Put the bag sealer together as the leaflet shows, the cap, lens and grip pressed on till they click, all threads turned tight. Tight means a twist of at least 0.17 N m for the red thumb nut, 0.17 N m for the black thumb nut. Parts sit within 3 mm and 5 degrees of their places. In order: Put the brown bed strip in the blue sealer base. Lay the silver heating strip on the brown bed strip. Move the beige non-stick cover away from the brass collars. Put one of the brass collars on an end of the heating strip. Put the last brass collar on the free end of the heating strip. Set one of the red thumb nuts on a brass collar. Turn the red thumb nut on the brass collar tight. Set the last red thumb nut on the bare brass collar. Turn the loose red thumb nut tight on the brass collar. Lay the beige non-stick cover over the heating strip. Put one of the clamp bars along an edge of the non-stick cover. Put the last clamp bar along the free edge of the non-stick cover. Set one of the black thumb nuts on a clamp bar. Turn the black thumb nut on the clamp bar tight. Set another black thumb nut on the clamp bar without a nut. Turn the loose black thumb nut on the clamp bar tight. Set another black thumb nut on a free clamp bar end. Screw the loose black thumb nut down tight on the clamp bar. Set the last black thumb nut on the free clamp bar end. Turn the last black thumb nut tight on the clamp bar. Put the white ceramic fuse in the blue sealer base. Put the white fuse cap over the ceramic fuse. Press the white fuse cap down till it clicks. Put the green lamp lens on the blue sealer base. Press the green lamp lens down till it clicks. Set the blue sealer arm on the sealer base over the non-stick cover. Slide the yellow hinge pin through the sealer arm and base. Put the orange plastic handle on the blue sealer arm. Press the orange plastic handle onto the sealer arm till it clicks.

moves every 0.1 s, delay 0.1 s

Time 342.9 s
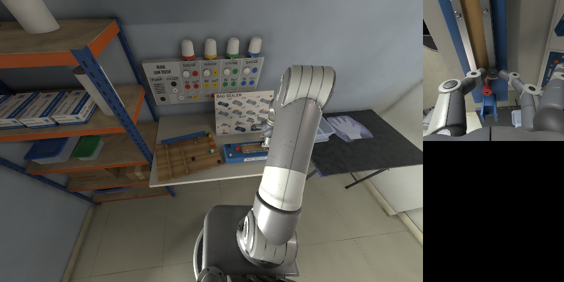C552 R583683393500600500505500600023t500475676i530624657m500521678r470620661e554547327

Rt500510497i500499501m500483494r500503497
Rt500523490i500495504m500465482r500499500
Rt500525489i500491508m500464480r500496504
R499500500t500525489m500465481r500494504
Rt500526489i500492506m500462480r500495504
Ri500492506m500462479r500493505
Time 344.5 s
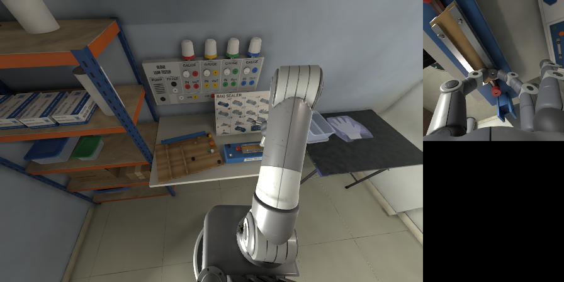C552 R583683393500600500544500590016t500478675i530603673m500517677r470599674e549548328

Ri500494503r500496502
R500499500500507500500i500494503
R500500500500516500500i500495502r500498501
R499500501500521500500
R499499501500523500500
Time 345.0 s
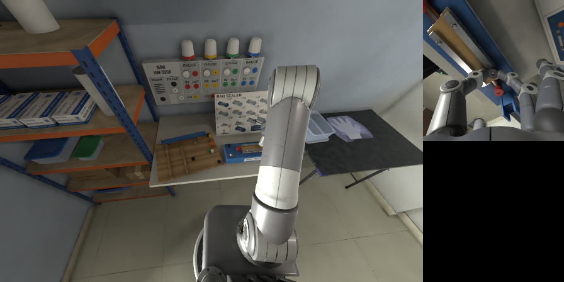C552 R583683393500600500561500579016t500478675i530596676m500517677r470595676e547548329

R500500500500517500500
R501500500500508500500
R502500499499503500500
Rt500524490i500499500m500464481
Rt500522491m500466482
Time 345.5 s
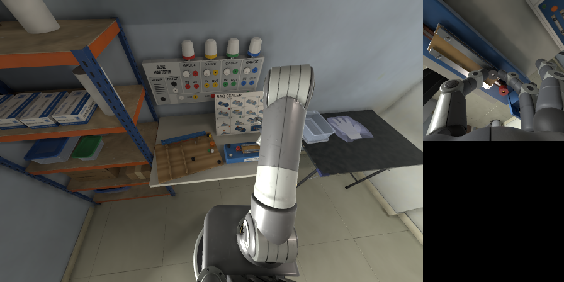C552 R583683394500600501571499570017t500478675i530595676m500518678r470595676e546548329

Rt500511496m500483493
Rt500500499i500501500m500500501
Rt500499500m500502500
Rt500498500m500503500
Rt500497500m500503499
Rt500495500i500510495m500507500r500510495
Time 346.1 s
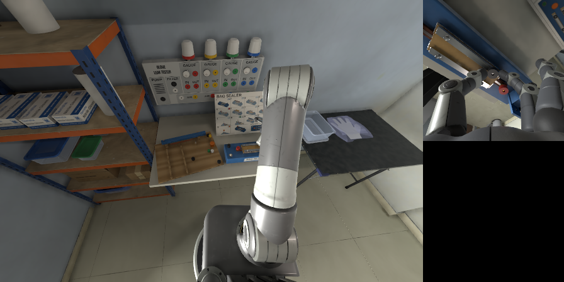C552 R583683393500600500572500569024t500474675i530595676m500521678r470595676e546548329

Rt500494500i500519489m500506500r500517491
Rt500497500i500520488m500504500r500521487
Rt500500501i500517488r500518487
Ri500512491r500513490
Ri500508494r500508493
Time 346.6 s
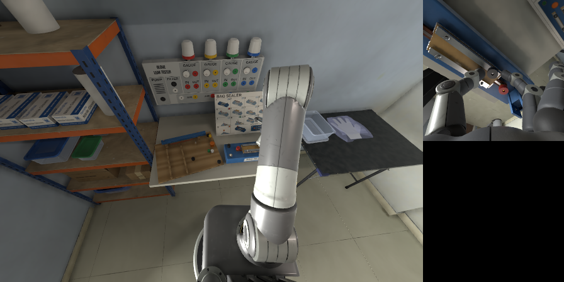C552 R583683393500600500572500569033t500470676i530620661m500527678r470620661e546548330

Rr500504496
Ri500501499r500502498
hold
Ri500502498
R500498500
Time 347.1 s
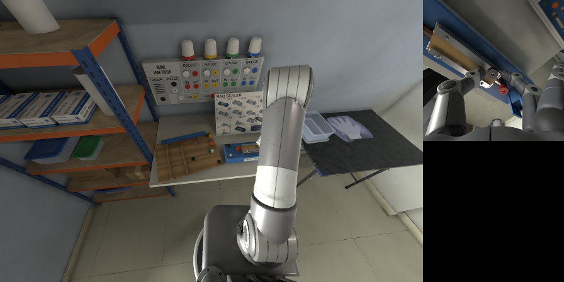C552 R583683393500600500572500569033t500471676i530622659m500527678r470624657e546548330

R500494500
R496489500
R490486498t500499500
R480486496500499500500
R470488495500498500500
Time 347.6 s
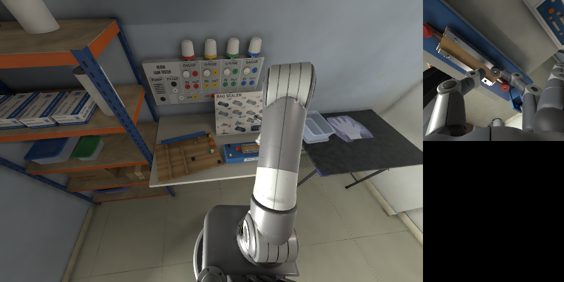C552 R579677392500600500572500569033t500470676i530622659m500527678r470624657e543545326

R459493494500498500500
R451497492500498500500
R447499491499497500500
R446500491499497500500
R447500492500497500500
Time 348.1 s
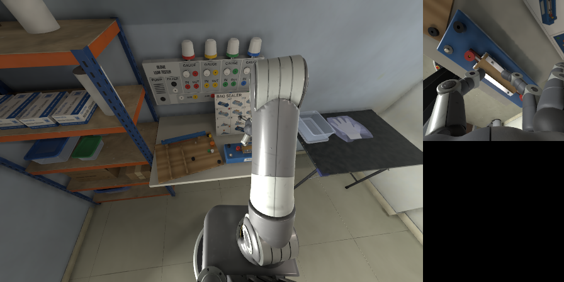C552 R552675388500600500569500573034t500470676i530623659m500527678r470624657e531539318

R447500491500497500500
R447500491500498501500
R446501491499498501500
R446500491499497500500
R446500491500497500500
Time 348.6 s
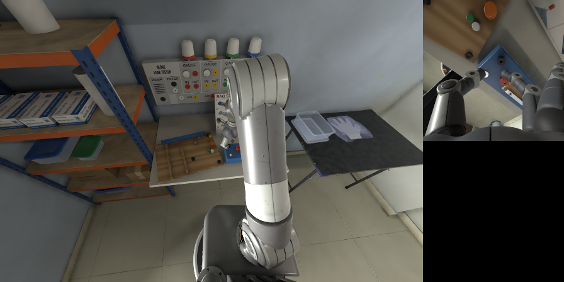C552 R522675383501600500565500576034t500470676i530623659m500527678r470624657e519537312

R447500491500497501500
R447500491500497501500
R448502492500497500500
R448505491500497500500
R451512491500497501500e475510498
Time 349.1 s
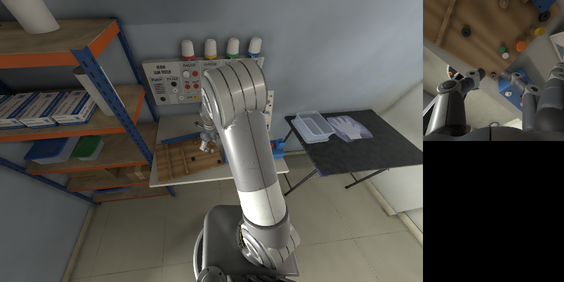C552 R492677378501600500561500580034t500470676i530623659m500527678r470624657e508539308

R455519493500497501500e474514503
R461524494500498500500
R468527495500498500500
R477523496
R485515497501499501500
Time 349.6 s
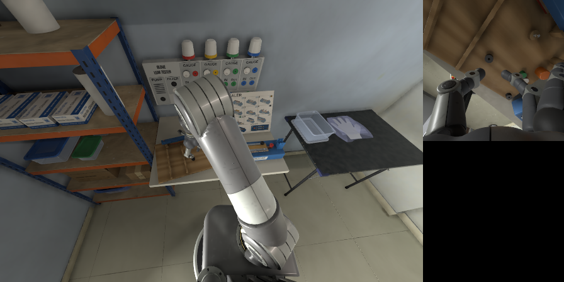C552 R472689374501600499557500582034t500470676i530623659m500527678r470624657e495548311

R492508498
hold
hold
hold
R501500500
